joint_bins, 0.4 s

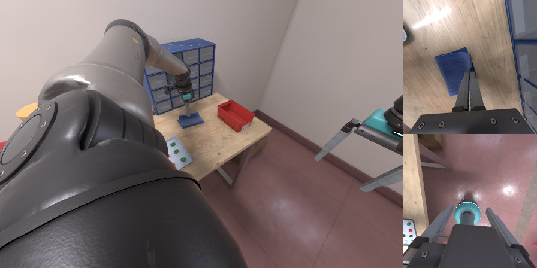R joints 94 18 -83 93 -86 98 -105, 401 5 989, 0 0 -100, 0 -100 0, 80. L joints -61 110 13 61 129 -52 -45, 334 579 813, 6 1 -100, 29 96 3, 2. Torso joints 212. Camera 56 65 1263, 40 56 -72, 82 -58 0

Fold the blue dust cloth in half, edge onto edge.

128 128 128 128 128 128 128 255 166 123 106 145 111 121 164 1 128
